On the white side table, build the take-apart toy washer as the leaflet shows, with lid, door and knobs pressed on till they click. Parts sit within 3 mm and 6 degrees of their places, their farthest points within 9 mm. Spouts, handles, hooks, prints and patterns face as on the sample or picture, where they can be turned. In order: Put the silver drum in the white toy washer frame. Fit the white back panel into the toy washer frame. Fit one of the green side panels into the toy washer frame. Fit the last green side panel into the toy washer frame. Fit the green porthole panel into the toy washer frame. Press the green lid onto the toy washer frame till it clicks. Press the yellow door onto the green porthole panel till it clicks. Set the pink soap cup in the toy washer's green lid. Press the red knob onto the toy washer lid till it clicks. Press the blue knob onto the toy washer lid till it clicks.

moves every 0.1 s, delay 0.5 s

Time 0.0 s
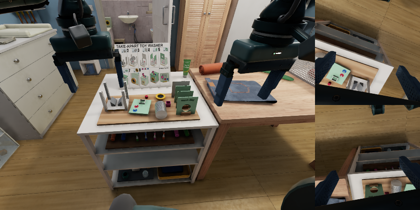C540 R548552313500600499402500478110e609495269 L459550328500600501402500479110e403508279 E487539

hold
B503501501
B511505504
B522509509
B533514514
B542518518
B549522520
B555525523
B559526524
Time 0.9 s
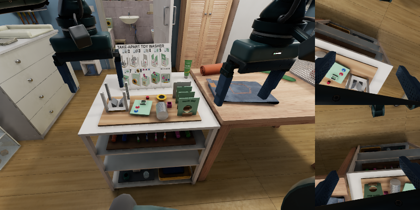C540 R548551313499600500402499478110e610495268 L459550328500600501402500479110e404508279 E487539

B561527525
B560527525
B558526525
B554524523
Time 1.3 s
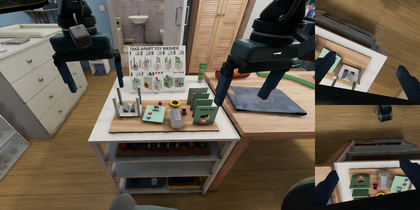C540 R548552313499600499402499478110e611495266 L459550328500600501402500479110e405508277 E487539

B547521519
B540517516
B530513513
B520508509
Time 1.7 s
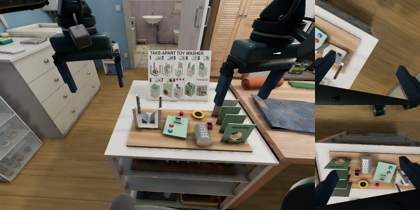C540 R548552313500600499402499478110e612495265 L459550328500600501402500478110e406508277 E487539

B509504504
hold
hold
hold
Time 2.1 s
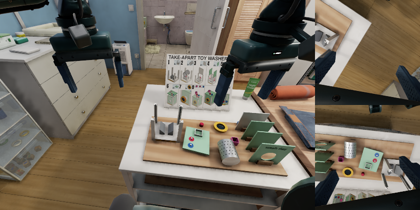C540 R548552312500600499402500478110e610495269 L459550328500600500402500479110e403508279 E488539

hold
E499500
E486508
E463522
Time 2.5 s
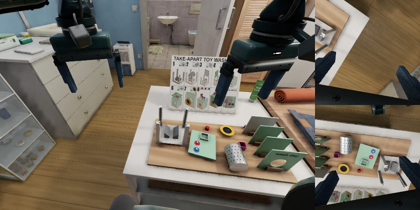C540 R548552313500600499402500478110e609495269 L459550328500600501402500479110e403508279 E487539

E441536
E435539
E452529
hold
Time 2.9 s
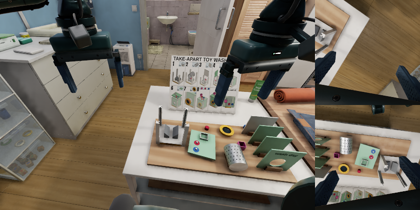C540 R547551313500600499403500477110e609495271 L458550327500600501403500477110e403508278 E487539

hold
hold
hold
hold
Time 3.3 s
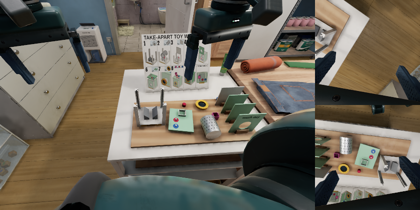C548 R526548324500600499411499455110e596492297 L435547316500600501411500455110e394505255 E473548

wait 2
R501500500
R503500501500501500500
R506500503501502500500
R509500505501504500500e506501494
R512500506501505500500e507500491
R514500508502506501500e510503490
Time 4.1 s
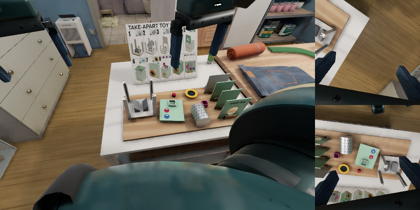C550 R522548325500600499413499452110e593492300 L432547314500600501412500452110e393504251 E471549

R517500509502507501500e513506490
R521501509502508501500e514507489
R523503509502509501500e515509488
R524504508502510501500e516511487
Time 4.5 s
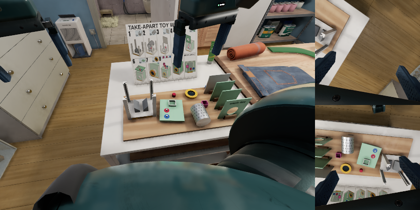C550 R525548326500600500411500454110e595493299 L432547314500600501412500452110e393504251 E471549

R525506508501510501500e516513487
R526507507500509502500e516515487
R525510506500509502500e517518488
R524512506500510503500e516520489
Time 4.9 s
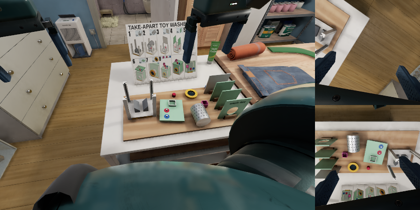C550 R533549330498600503406499465110e602496294 L432547314500600501412500452110e393505251 E471549

R523514505499509503500e515521490
R520516504499508503500e514523492
R517519502499507502500e513525495
R514521501498506502500e511526497
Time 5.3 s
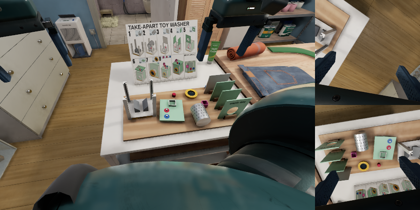C550 R542551333496600504403497477110e607501289 L432547314500600501412500452110e393504251 E471549

R510522501497505503500e509526499
R506522502497503503500e507528503
R502522501497502502500e505527506
R499522501498501501500e502525508
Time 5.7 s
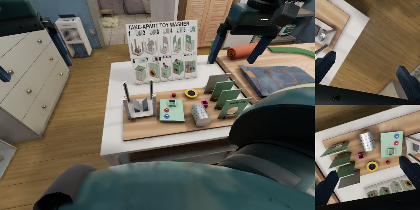C550 R552557335491600504401492491110e615513285 L432547314500600501412500452110e393504251 E471549

R496522501498500500500e501523509
R494520501498499500500e499521511
R492518501498498500500e498519512
R491517501499498499500e496515513
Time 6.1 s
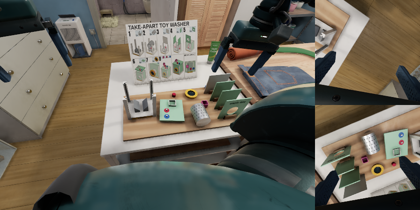C550 R556567336487599501401487498110e619525285 L432547314500600501412500452110e393504251 E471549

R491515501499497498500e496513514
R491513502500497497500e495511514
R491511503500497497500e495507513
R492510502500497497500e494506512 Le499501500
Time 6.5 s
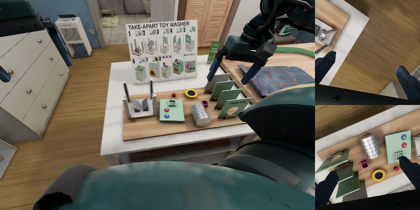C550 R554576336486599498401486498110e618534290 L432547314500600501412500452110e393504251 E471549

R493508502501497497500e495504511
R494506502502497497500e495501510
R495506502501497497500e495501509
R496504503501497497500
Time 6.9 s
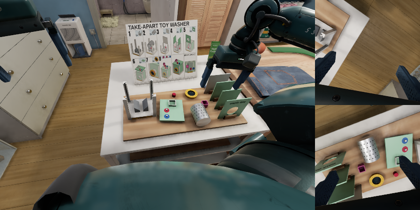C550 R551581337489599497401489494110e617537294 L432546314500600501412500452110e393504251 E471549

R497503502501498497500
R498502501501499497500
R498502501501499498500
R499502501501499499500
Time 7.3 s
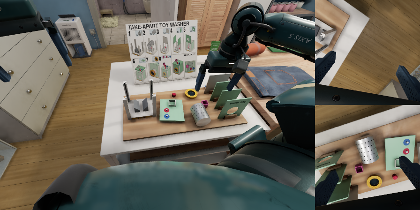C550 R548584338494600498401494490110e614539299 L432547314500600501412500452110e393505252 E471549

hold
hold
hold
hold
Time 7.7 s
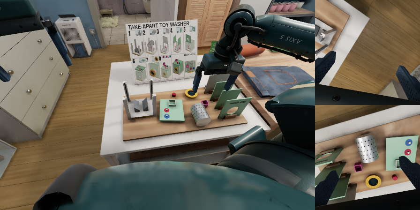C550 R546586339499600499401499486110e612539302 L432546314500600501412500452110e393505252 E471549

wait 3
R501506500500500500475 L499500498501495500500
R501514501 L497501496502490499500
R500524501 L495502494503484498500
R500531501500499499500 L494502492504478498500
R500533500 L493502491505474498500
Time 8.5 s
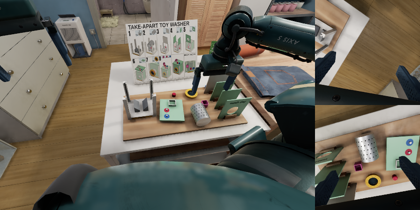C550 R546586339499600500401500485110e612539303 L432546314500600501412500452110e393505252 E471549

R499530500 L493502491505473497500
R499523500 L492503490505473496500
R499515500500499500500 L492503490505472495500e489498477
R500507499 L492502490505472494500e490498477
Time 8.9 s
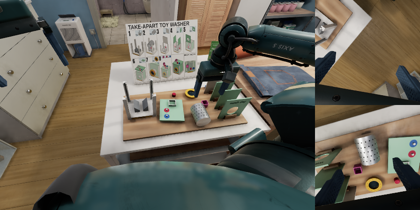C550 R546596339500600500401500485085e612540302 L431547312501600505426505433110e389505247 E471549

L493502490505473494500e490500478
L493503490504473493500e490502479
L492502490504473493500
L492502490504473492500
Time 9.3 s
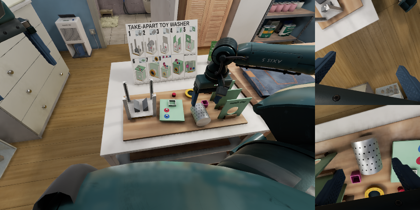C550 R546606339500600500401500484085e612541303 L427548308503599514459514410110e384504238 E471549

L492502490504473492500
L493502490504473491500
L493502491504474491500
L493502491503476491500e495504479
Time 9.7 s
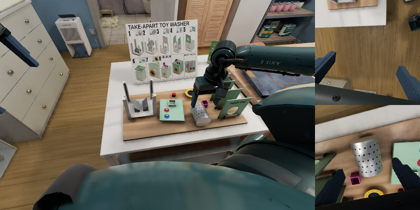C550 R546606339500600500401500484085e612541303 L424549303506597523499523403110e380505229 E471549

L494502492502479491500e496503481
L496501494502485493500
L497501497501490496500
L498501498500495498500
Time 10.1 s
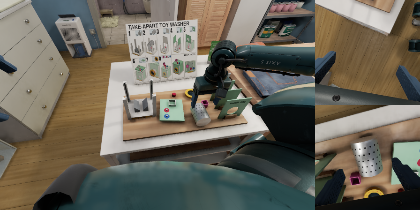C550 R546606339500600500401500484085e611541303 L421550299508595531540526412110e376507220 E471549

hold
L500500500
hold
hold
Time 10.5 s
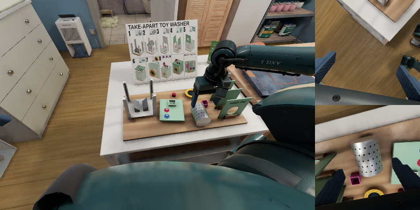C550 R546606339500600500401500484085e612541303 L419550297509593536561523424110e375508214 E471549

hold
R499507500
R499516500
R500525500
R501530500
R500529501501500501500
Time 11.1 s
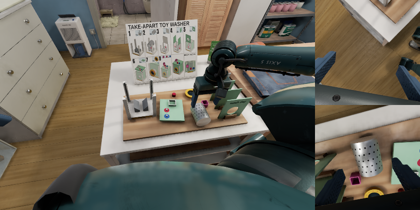C550 R546606339500600500401500484085e611541303 L419551297509593536563522426110e375509213 E471549

R500524501
R500517500
R500511499
hold
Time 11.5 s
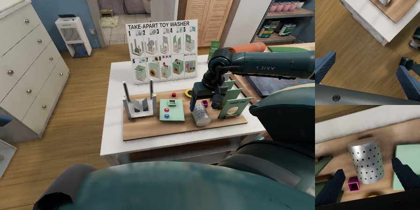C550 R546614339500600499401500484085e611541305 L419551297509593536563522426110e375509213 E471549

hold
hold
R500500501500500500474
hold
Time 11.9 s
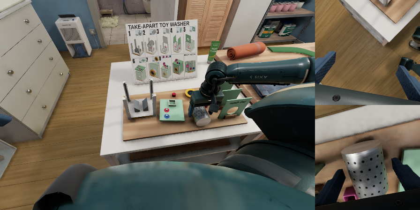C550 R545624339499600500401499484085e609543306 L419551297509593536563522426110e375509213 E471549

R500500500
hold
hold
hold
hold
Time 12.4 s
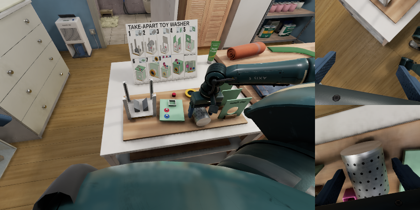C550 R545624339499600500401499484081e609543307 L419551297509593536563522426110e375509213 E471549

hold
R500494500
R499487500500501500500
R497481500500504500500
R494477501500509500500
R487472503500518500500
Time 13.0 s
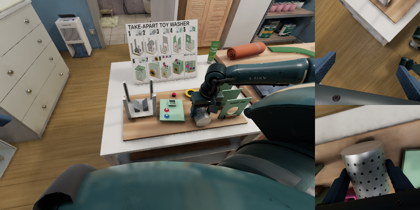C550 R545624339499600500401499484063e609543307 L419551297509593536563522426110e375509213 E471549

R481470504499526500500
R475469505499530500500
R472470506500531500500e483497522
R471471507500531500500
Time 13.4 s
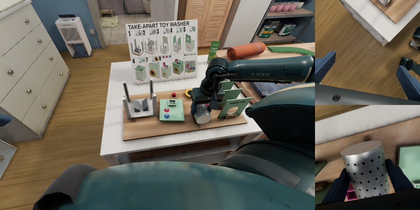C550 R544617339499600501400499490063e610542306 L419551297509593536563522426110e375509213 E471549

R470472507500532500500 L500500500
R469474506500532500500
R469474507500532500500
R469473507500532501500
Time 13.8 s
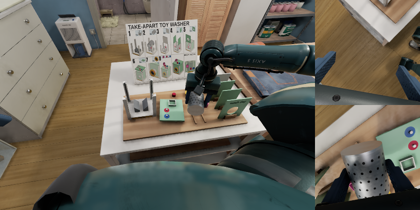C550 R536605341499600500403500526063e606542310 L419551297509593536563522426110e375509213 E471549

R469473506500531501500
R469474507500531500500e472488517
R469474507500532500500
R468475507500532500500
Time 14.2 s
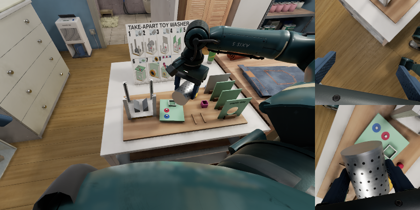C550 R523594344500600500425500567063e597541320 L419551297509593536563522426110e375509213 E471549

R467476507500532501500
R466478507500531500500
R466481508500531500500
R466488508500530500500
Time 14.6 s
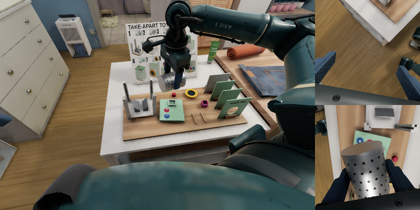C550 R508580347500600500469500595063e581536331 L419550297509593536563522426110e375509213 E471549

R468497507500528500500
R474512506500527500500
R480525505501528500500
R486535503501530501500
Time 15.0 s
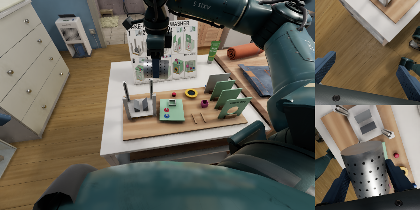C550 R494571350500600500515500599063e566531336 L419550297509593536563523426110e375509213 E471549

R491539502500531501500
R495541502500531500500
R496541502500531500500
R497541501500531500500
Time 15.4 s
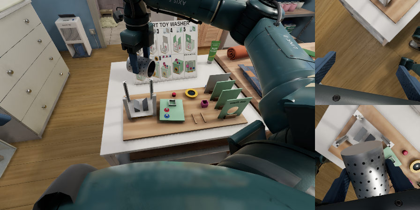C550 R482575353501600500554500584063e555532338 L419550297509593536563522426110e375509213 E471549

R498539500500530500500e498513500
R499536500501524500500
R500530500501516500500
R501521500500508500500
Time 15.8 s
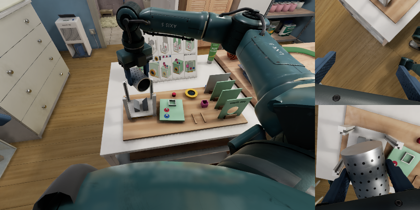C550 R480590354500600500583500556063e554537339 L419550297509593536563522426110e375509213 E471549

R500512500
R500505500
hold
hold
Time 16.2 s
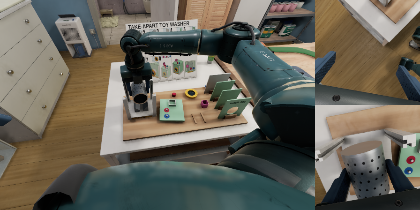C550 R479608354500600500598500518063e552545339 L419551297509593536563522426110e375509213 E471549

R500501499
R500503499
R500505499
R499505499
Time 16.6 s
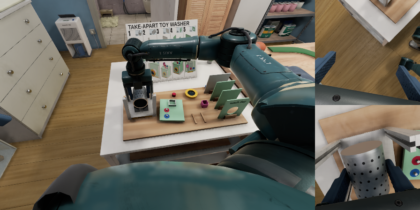C550 R479611354500600500599500516063e552547339 L419551297509593536563522426110e375509213 E471549

R500507499
R500508499
R500508500
R500506500
hold
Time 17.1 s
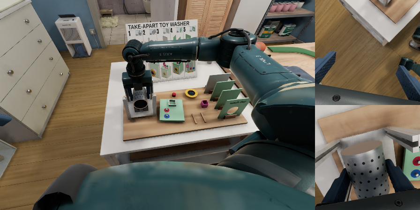C550 R479613353500600500599500516063e552548339 L419550297509593536563522426110e375509213 E471549

hold
hold
R500500500500499500515
hold
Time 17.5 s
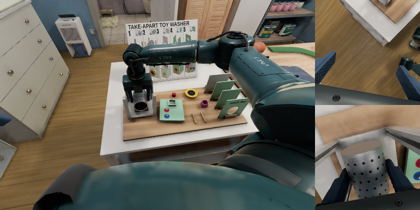C550 R479616353500600500599500516063e552549338 L419550297509593536563522426110e375509213 E471549

R500500500500500500500
hold
R500495500
R500485500
R501475500
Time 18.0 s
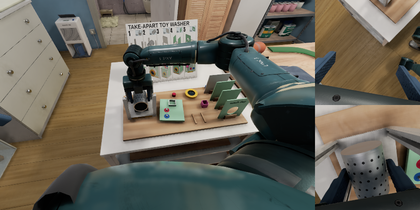C550 R479616353500600500599500517075e552549338 L419550297509593536563522426110e375509213 E471549

R502468501500499500500
R511469504500494500460
R525475508500486500460
R538482512499480500460
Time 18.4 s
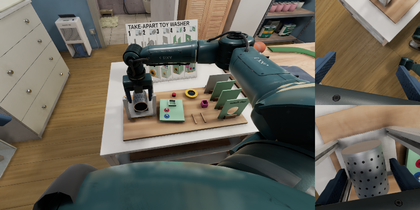C550 R479613353500600500599500516078e552548338 L419551297509593536563522426110e375509213 E471549

R547488515499476500463
R552492517499473500500
R554495518500473500500
R553497518500473500500
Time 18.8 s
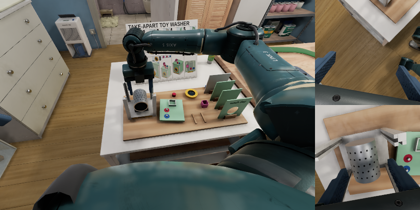C550 R484601355500600500597500526062e558543338 L419551297509593536563522426110e375509213 E471549

R553498518499473500500
R553498517499473500500e531496484
R554498517499472500500e529495483
R553497517500472500500
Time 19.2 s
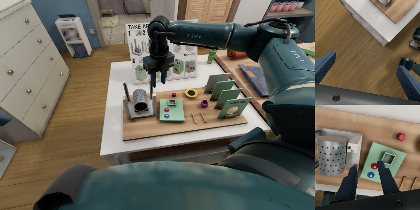C550 R505597362500600499580501560026e575541333 L419550297509593536563522426110e375509213 E471549

R553497518500472500500
R553497518500472500500
R553498518500472500500
R551500517499474500500
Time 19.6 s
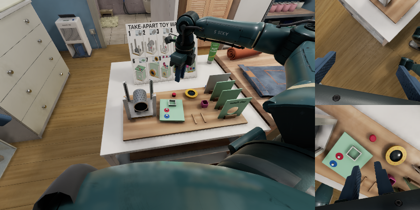C550 R525596369500600498555502584025e586541328 L419551297509593536563522426110e375509213 E471549

R548502515499475500500
R538505512500481500500
R525507508500489500500
R513506504
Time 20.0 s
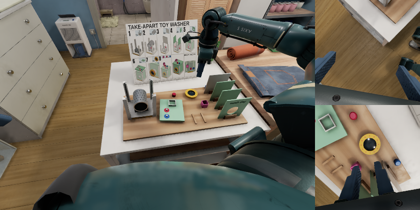C550 R551595377500600498512502599025e598540319 L419551297509593536563522426110e375509213 E471549

hold
R500501500
hold
hold
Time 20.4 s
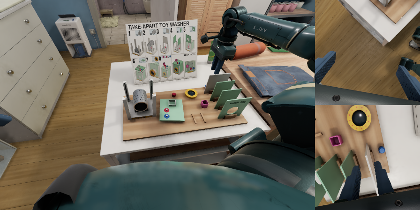C550 R567597383500600497485503599025e601541317 L419551297509593536563522426110e375509213 E471549

hold
hold
R499500500
hold
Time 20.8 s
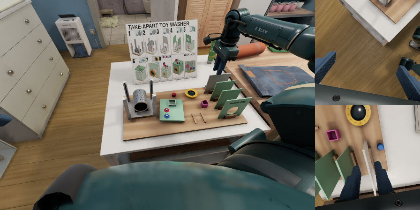C550 R568598383500600497484503599025e601541316 L419551297509593536563522426110e375509213 E471549

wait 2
R500508500
R500516499501500500500
R501521499
R501521499
R500517500
R500511500
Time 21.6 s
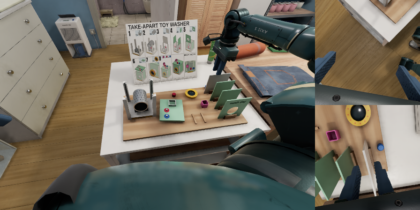C550 R568598383500600497484503599025e601541317 L419551297509593536563522426110e375509213 E471549

hold
R500501500
R500500500500500500475
hold
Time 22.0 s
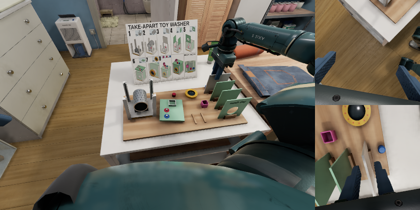C550 R568607382500600497484503599025e601543316 L419551297509593536563522426110e375509213 E471549

hold
hold
hold
hold
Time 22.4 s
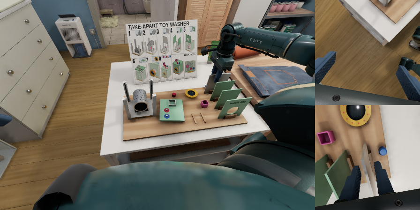C550 R568608382500600497484503599025e601543316 L419551297509593536563522426110e375509213 E471549

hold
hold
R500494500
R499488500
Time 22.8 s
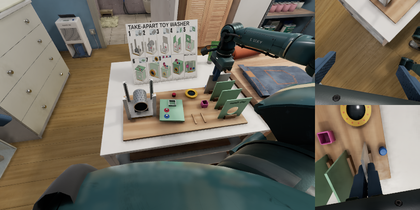C550 R568609382500600497484503599003e601543316 L419551297509593536563522426110e375509213 E471549

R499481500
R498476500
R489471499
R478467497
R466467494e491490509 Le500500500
